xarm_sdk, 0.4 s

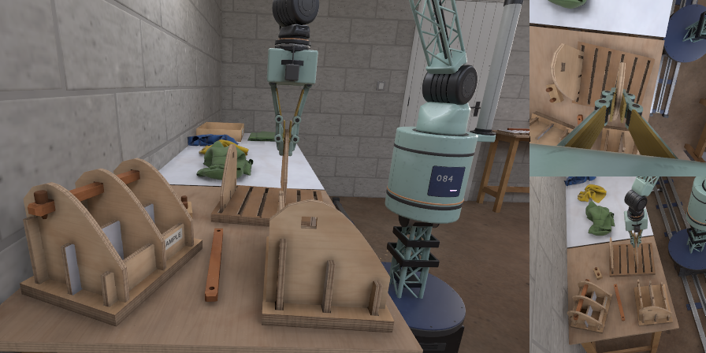R 410 -642 181, 0 -1 -100, 6 100 -1, 8. Camera 1235 -728 338, -96 4 -28, 3 100 4
arm.set_servo_cartesian([409.5, -641.6, 180.6, -179.5, 0.0, 176.8])
arm.set_gripper_position(41)

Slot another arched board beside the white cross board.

arm.set_servo_cartesian([473.7, -637.8, 217.1, -179.9, 0.0, 193.9])
arm.set_gripper_position(0)
